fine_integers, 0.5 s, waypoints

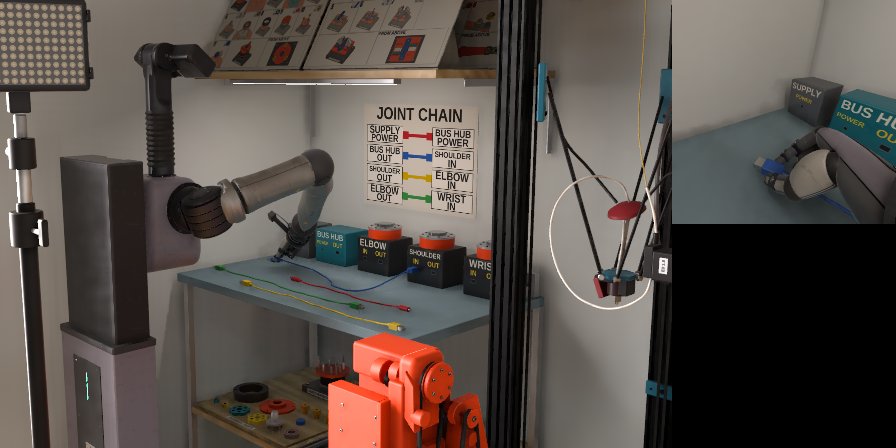R 491 110 894, -29 59 -75, 90 44 0, 5, tips 13 27 104, 13 51 106, 6 37 56, -8 34 50. Base. Camera -1001 -1725 1401, 67 72 -17, 73 -68 0
49087,11022,89437,-13128,-21097,-4924,459,1313,2684,10426,1347,5116,10550,559,3690,5585,-825,3385,5005,0,0,0

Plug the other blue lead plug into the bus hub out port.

50734,8848,92529,-18908,-17362,-7084,0,1337,3324,10254,1431,4480,10367,554,3684,5560,-825,3485,4905,0,7,3
